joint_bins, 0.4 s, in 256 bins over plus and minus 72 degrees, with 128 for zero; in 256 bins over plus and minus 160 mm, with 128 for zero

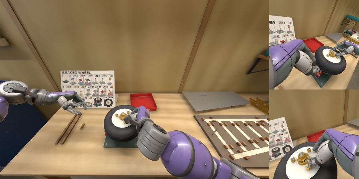R joints 56 25 -59 133 -7 -90 111, 463 20 994, 43 59 -69, 85 -52 8, 17, tips 15 23 125, 15 66 126, 6 44 74, -10 40 66. L joints 64 74 -40 97 128 -62 -4, 453 247 1046, -32 -67 -67, -90 43 0, 9, tips 15 -30 125, 15 -64 125, 6 -44 74, -10 -40 66. Torso joints 454. Base. Head 0 34. Camera 164 0 1359, 83 0 -56, 0 -100 0

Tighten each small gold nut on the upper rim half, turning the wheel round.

132 131 134 131 142 130 122 27 133 132 127 128 127 128 128 128 128 128 128 128 128 128 128 128 128 128 128 24 128 128 128 128 128 128 128 128 128 128 128 128 128 128 128 128 128 128
